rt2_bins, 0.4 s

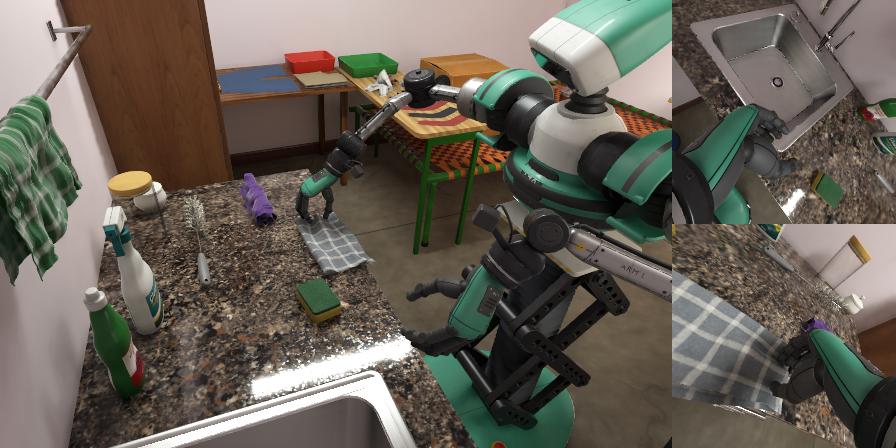R 504 -329 158, 1 0 -100, 100 -3 1, 32, tips 14 20 124, 21 67 126, 4 68 125, -12 67 121, -27 71 109. L 518 240 343, 48 -66 -57, -42 -75 51, 40, tips 15 -19 125, 21 -74 125, 4 -75 125, -13 -75 121, -27 -77 109. Base. Camera 772 635 826, -26 -78 -57, -95 33 -1

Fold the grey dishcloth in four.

0 128 128 129 128 128 128 206 129 131 128 128 123 128 127 125 128 128 123 128 128 124 128 128 128 128 128 128 128 148 128 128 128 128 128 128 128 128 128 128 128 128 128 128 128 128 128 128
